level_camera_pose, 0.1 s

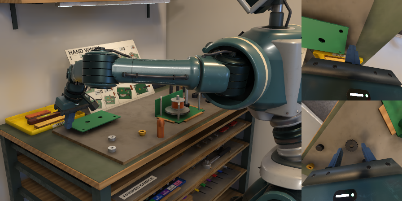R 275 442 1418, 1 100 0, -94 0 -34, 57. L -295 440 1056, -29 93 23, -65 -2 -76, 0. Base. Camera 490, 0 32 95, 100 0 0
R569611604501600500406500466057 L426610514471593523435498424000 B500500500

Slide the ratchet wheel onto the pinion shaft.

R569611605
